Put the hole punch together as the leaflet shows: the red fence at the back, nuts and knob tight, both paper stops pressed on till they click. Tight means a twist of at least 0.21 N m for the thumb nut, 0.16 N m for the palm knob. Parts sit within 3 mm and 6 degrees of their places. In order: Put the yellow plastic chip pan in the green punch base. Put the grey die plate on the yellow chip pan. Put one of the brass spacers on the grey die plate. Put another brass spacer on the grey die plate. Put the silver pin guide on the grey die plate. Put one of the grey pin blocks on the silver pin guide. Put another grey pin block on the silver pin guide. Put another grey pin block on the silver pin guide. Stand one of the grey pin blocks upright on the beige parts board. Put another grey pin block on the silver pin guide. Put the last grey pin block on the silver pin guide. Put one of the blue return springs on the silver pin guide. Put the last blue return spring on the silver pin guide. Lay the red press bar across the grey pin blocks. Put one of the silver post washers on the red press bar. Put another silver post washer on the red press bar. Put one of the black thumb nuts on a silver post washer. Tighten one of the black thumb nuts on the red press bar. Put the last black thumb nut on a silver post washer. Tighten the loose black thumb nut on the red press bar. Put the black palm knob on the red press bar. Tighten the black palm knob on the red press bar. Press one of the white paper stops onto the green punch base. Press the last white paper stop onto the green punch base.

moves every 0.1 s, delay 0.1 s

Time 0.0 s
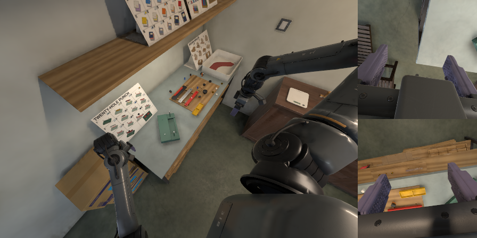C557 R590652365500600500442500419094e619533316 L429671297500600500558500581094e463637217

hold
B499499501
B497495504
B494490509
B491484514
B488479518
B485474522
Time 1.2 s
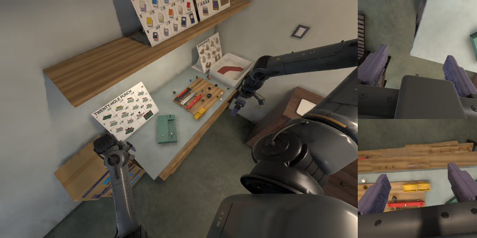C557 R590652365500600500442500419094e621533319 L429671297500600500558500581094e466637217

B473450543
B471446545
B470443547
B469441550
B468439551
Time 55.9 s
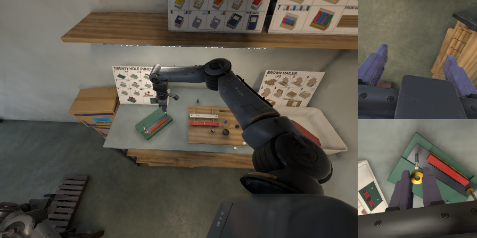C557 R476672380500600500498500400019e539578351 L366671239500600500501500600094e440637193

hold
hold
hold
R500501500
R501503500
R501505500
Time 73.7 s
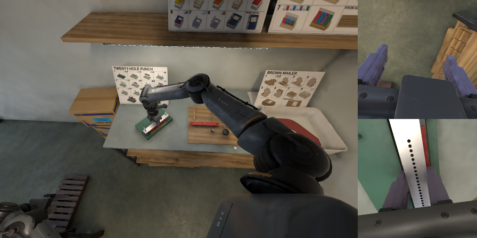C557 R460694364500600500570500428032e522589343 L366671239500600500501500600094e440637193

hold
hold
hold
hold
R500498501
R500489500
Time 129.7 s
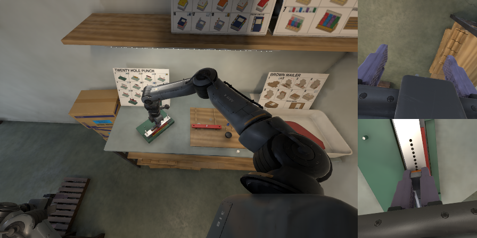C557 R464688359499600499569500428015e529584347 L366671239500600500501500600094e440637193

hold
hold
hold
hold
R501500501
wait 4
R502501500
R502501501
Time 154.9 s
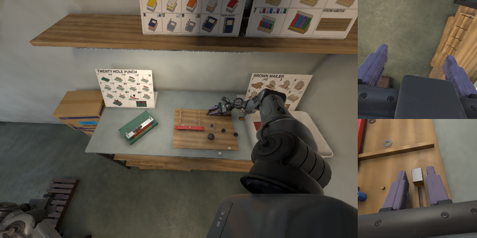C557 R562696390418557505505500600031e599602338 L366671239500600500501500600094e440637193

R499498502500500499500
R499495504500500495500
R502492503500500491500
R505490500500501489500
R505490497499501488500
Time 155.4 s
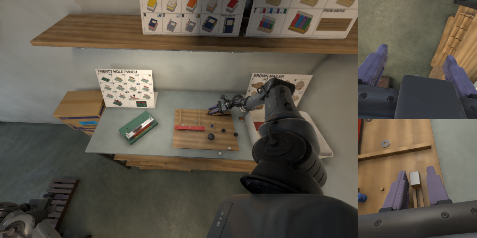C557 R562693391425565506506498600031e603585341 L366671239500600500501500600094e440637193

R503489496498499488500
R502488497498499487500e522473487 Le499500500
R506488499496502485500
R514489499493507483500
R524493498489515484500
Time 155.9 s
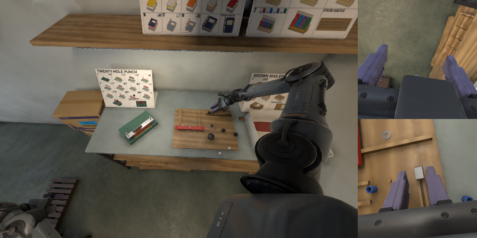C557 R566687389444583503511503599031e614570335 L366670239500600500501500600094e440637193

R533499495486522484500
R536502495486526485500
R536502495487527485500
R537502495489528485500
R537501495491529485500
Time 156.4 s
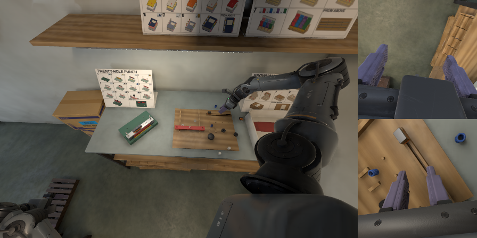C557 R585687386471596502558517579031e617565332 L366670239500600500501500600094e440637193

R538501495492529485500
R537501495494529485500e501501499
R537501495496529484500e501502499
R537500495497530484500e500502500
R537500495499529485500e499502501
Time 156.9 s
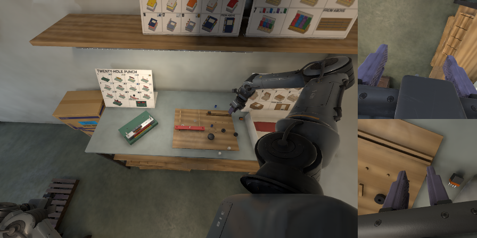C557 R606687383500600499594500533031e618565331 L366670239500600500501500600094e440637193

R534500495501527486500e499501501
R529500495502524487500e500504501
R523500497502519489500e498503502
R516499499502513493500e498501502
R511500498501508495500
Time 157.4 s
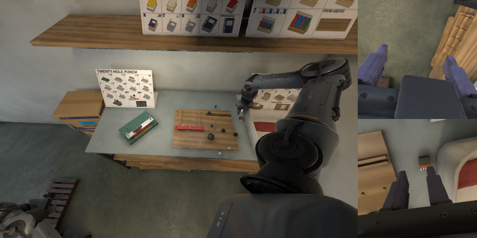C557 R620687381520598498598479493031e618566331 L366671239500600500501500600094e440637193

R505499499
R501500499500501499500
R500500500
hold
hold
R502509500
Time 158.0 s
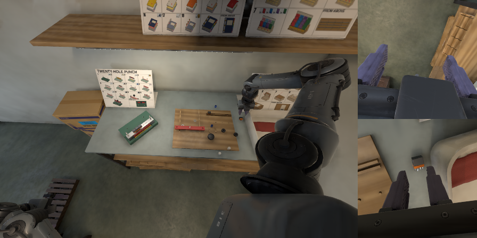C557 R621687381523597498597477489031e618566332 L366671239500600500501500600094e440637193

R505518500500501500500
R505523499
R505523499
R505519500
R504515500
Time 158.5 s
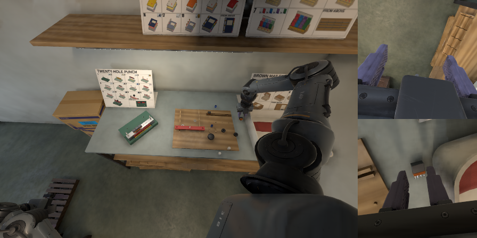C557 R624697381523597497597477489031e613572336 L366671239500600500501500600094e440637193

R503511500
R502509500500501500500
R501508500
R501507500
hold
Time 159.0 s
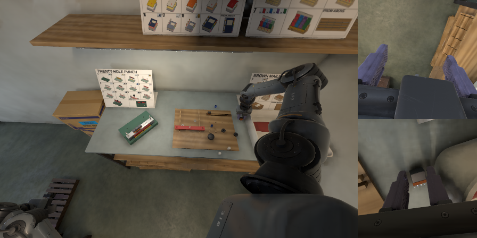C557 R625703381522597497597477488031e610575338 L366671239500600500501500600094e440637193

R501501499
R500500499500500500469
hold
hold
hold
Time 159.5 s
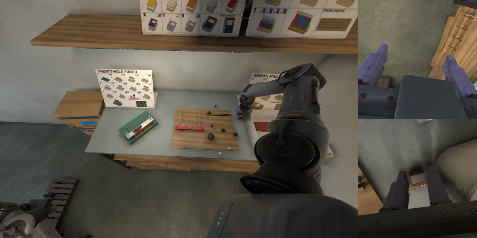C557 R625704380522597497597477488031e610575338 L366671239500600500501500600094e440637193

hold
hold
hold
hold
R498491501
R495481500
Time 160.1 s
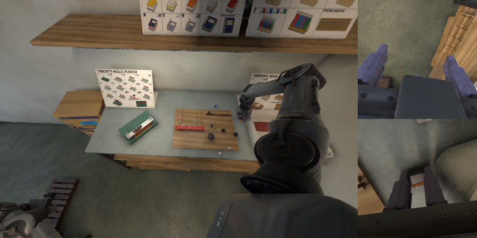C557 R625702380522597497597477488024e611574337 L366671239500600500501500600094e440637193

R491474499
R485474495500502500500
R476482486500505500500
R468492479500508501500
R463498475500509501500
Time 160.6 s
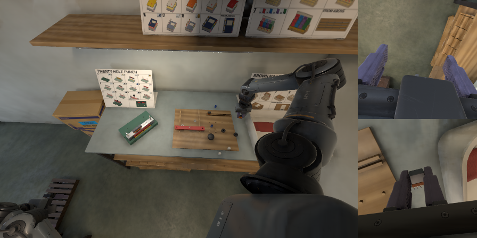C557 R614692375522598496596478481023e616567333 L366671239500600500501500600094e440637193

R463500474500509500500e503503498
R466501476500509500500
R471502480500508500500
R481506486499505500500
R491509493
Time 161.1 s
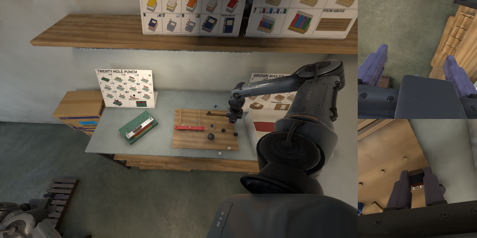C557 R598693364521598493592478467023e616569333 L366671239500600500501500600094e440637193

R497507498
hold
hold
hold
hold
R500506500
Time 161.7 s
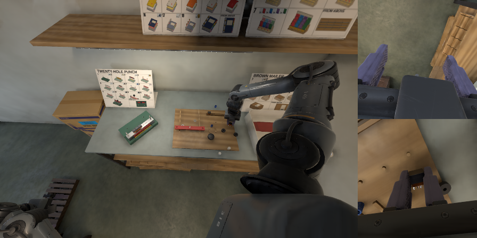C557 R597695363521598493592478467023e615570334 L366671239500600500501500600094e440637193

R500512500
R499513500
R500511500
R500508500
R500505500
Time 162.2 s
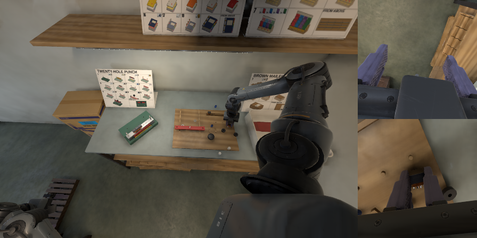C557 R597701363521598493592478467023e612572336 L366671239500600500501500600094e440637193

hold
hold
R500500500
hold
R500500500500500500514
R500500500500500500509
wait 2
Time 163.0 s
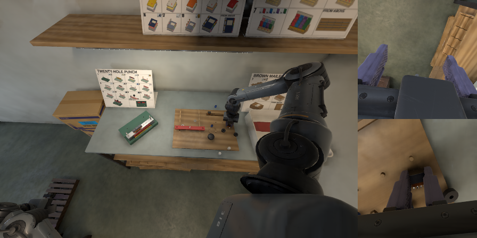C557 R597701363521598493592478467029e612573337 L366671239500600500501500600094e440637193

R500498500
R500489500501500502500
R499480501501501505500
R500472503499501509500
R500469505495501512500
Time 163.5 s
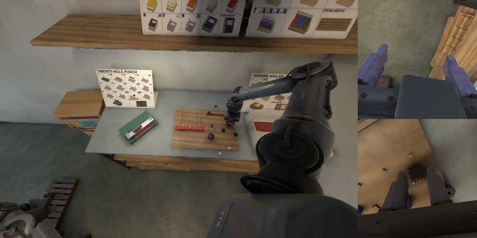C557 R596695363516599494593483466032e617567332 L366671239500600500501500600094e440637193

R503479507490501512500
R504492509485502511500
R503498510483502511500
R503498509484501510500
R504497508486501509500
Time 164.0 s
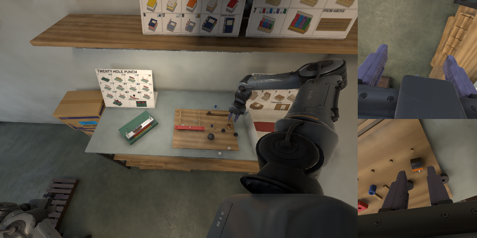C557 R598687368494595471594496466032e614570335 L366671239500600500501500600094e440637193

R503498506489501507500
R502499504492501504500
R501499503495500503500
hold
R501500500499500500500
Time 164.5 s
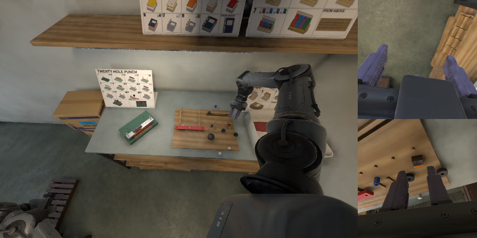C557 R599686371483588456594500465032e605577341 L366671239500600500501500600094e440637193

hold
hold
hold
R498507496501500500500
R497515493
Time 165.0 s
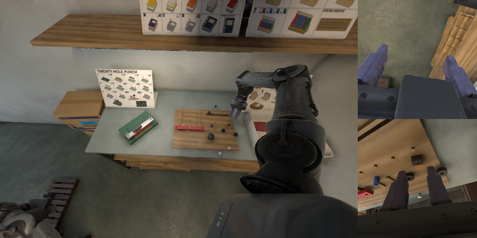C557 R599687370484588456594500465032e606577341 L366671239500600500501500600094e440637193

R496521489501500499500
R495524488
R496522489501500500500
R497518491
R498512495
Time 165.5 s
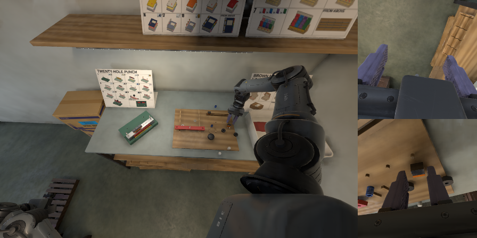C557 R597698365484589457594500465032e605579341 L366671239500600500501500600094e440637193

R499508496
R500504498
hold
hold
R500500501500500500467
hold
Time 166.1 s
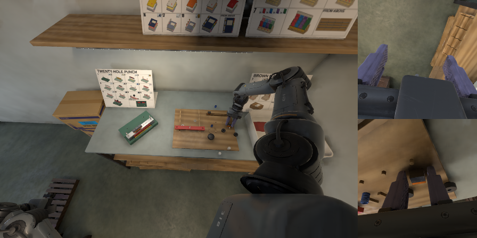C557 R597701363484589458594500465032e605580341 L366671239500600500501500600094e440637193

hold
hold
hold
hold
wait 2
R500492501504500498500
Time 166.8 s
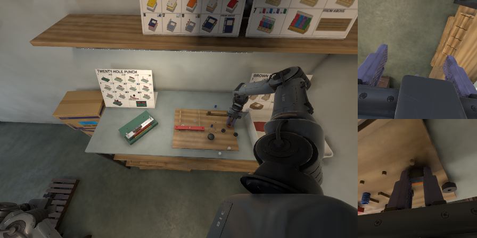C557 R597701363484589457594500465022e605580341 L366671239500600500501500600094e440637193

R500483502509500497500
R502474504514500496500
R502471506518499495500e535467472
R500478509520498496500
R497489511521497497500
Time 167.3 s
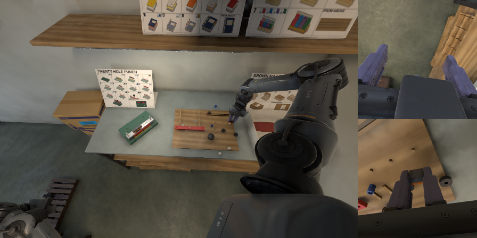C557 R597689366492598484594502467022e619564329 L366670239500600500501500600094e440637193

R497496513522496498500
R497499514522496498500
R497499514522496498500
R497499514523496497500
R497499514523496497500
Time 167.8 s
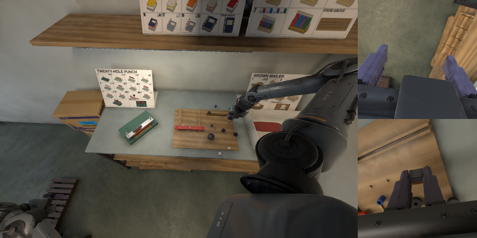C557 R595688374497597525597509477022e625559322 L366670239500600500501500600094e440637193

R497498514522496496500
R497497514522496496500
R496497514522496496500e498509504
R497497513522497495500
R497497513523497495500
